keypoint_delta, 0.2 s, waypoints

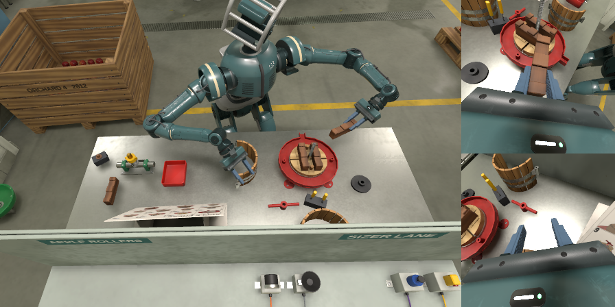R 23 951 506, 54 63 -55, -72 1 -70, 52. L 506 931 751, -73 58 -36, -44 0 90, 30. Base. Camera 1116, -4 84 55, 100 5 0

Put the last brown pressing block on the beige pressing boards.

R449499493495502493492501497 L457499467505500500474500551 B500500500
